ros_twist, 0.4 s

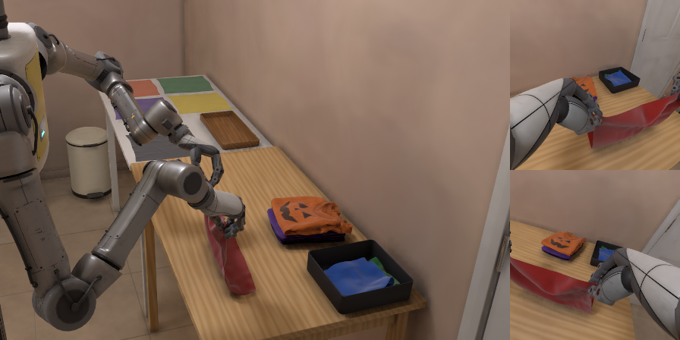R 531 -120 981, 1 36 -93, 100 0 1, 0, tips 18 48 133, 24 61 135, 6 57 134, -11 55 131. L 531 116 980, 1 -55 -84, -100 -1 -1, 0, tips 18 -48 132, 24 -61 135, 6 -60 134, -11 -55 131. Base. Camera 289 -1330 1747, 23 87 -44, 97 -23 4

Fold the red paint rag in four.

right_twist: {linear: {x: -0.059, y: -0.001, z: -0.047}, angular: {x: -0.01, y: 0.10, z: 0.00}}
right_gripper: {position: 0.000}
right_thumb: {thumb_x: 0.000, thumb_y: 0.000, thumb_z: 0.000}
right_index: {index_x: 0.000, index_y: 0.000, index_z: 0.000}
right_middle: {middle_x: 0.000, middle_y: 0.000, middle_z: 0.000}
right_ring: {ring_x: 0.000, ring_y: 0.000, ring_z: 0.000}
left_twist: {linear: {x: -0.062, y: -0.002, z: -0.045}, angular: {x: 0.03, y: 0.10, z: -0.02}}
left_gripper: {position: 0.000}
left_thumb: {thumb_x: 0.000, thumb_y: 0.000, thumb_z: 0.000}
left_index: {index_x: 0.000, index_y: 0.000, index_z: 0.000}
left_middle: {middle_x: 0.000, middle_y: 0.000, middle_z: 0.000}
left_ring: {ring_x: 0.000, ring_y: 0.000, ring_z: 0.000}
cmd_vel: {linear: {x: 0.000, y: 0.000}, angular: {z: 0.000}}
